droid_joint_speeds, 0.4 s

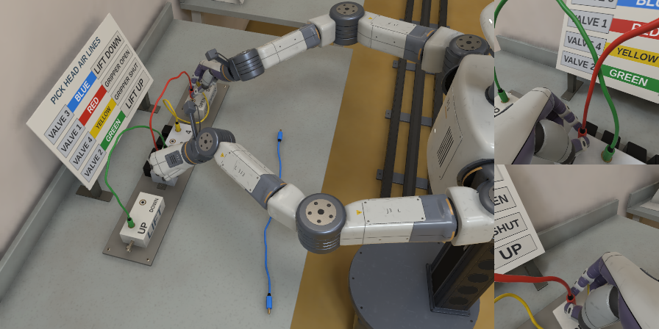R joints 81 34 -84 75 33 -68 129, 782 -237 90, 57 30 -76, 45 -89 -1, 3, tips 15 33 124, 17 57 126, 7 45 63, -10 43 56, -22 42 51. L joints 83 11 -88 54 43 -50 109, 819 29 88, 39 -49 -78, -80 -60 -2, 2, tips 16 -34 125, 16 -58 126, 7 -45 63, -10 -43 57, -22 -42 51. Torso joints 589. Base. Camera 480 794 1099, 8 -61 -79, -99 -13 -1

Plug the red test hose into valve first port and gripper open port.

[-0.03, -0.01, 0.00, -0.03, -0.02, 0.03, 0.01, 1.00, 0.000, 0.000, 0.000, 0.000, 0.000, 0.000, 0.000, 0.000, 0.000, 0.000, 0.000, 0.000, 0.000, 0.000, 0.000, -0.04, -0.01, 0.00, -0.04, -0.03, 0.04, 0.01, 1.00, -0.001, -0.003, -0.003, 0.002, 0.007, -0.003, 0.000, 0.000, 0.000, 0.000, 0.000, 0.000, 0.000, 0.000, 0.000, 0.000, 0.000, 0.000, 0.000]
